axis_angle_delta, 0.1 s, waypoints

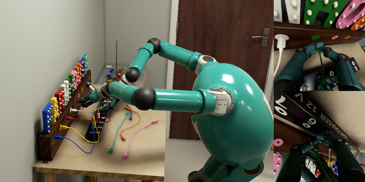R 622 -12 905, 63 33 -70, -66 71 -25, 0, tips 0 -8 144, 12 -1 142, -12 15 148. L 713 5 952, 72 -44 -54, -30 -89 34, 0, tips 0 9 144, 12 3 144, -12 -13 148. Base. Camera 308 1719 1744, 7 -92 -39, -100 -9 3

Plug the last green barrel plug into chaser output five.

right position: 0.0 0.1 0.1; rotation: -0.40 -0.91 -0.11 0.3; thumb: 0.0 -0.2 0.0; index: 0.0 0.2 0.0; middle: 0.0 0.2 0.0
left position: 0.0 0.0 -0.1; rotation: 0.88 0.41 0.22 0.3; thumb: 0.0 -1.1 -0.5; index: 0.0 0.5 -0.2; middle: 0.0 1.6 -0.6
base: 0.0 0.0 0.0
